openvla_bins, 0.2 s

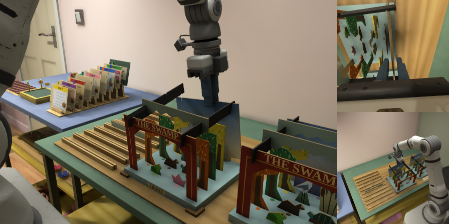R 109 -28 735, 13 94 31, 66 -31 69, 17. Base. Camera 411, -1 -94 -34

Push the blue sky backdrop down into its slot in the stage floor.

128 132 129 128 128 128 40 128 128 128
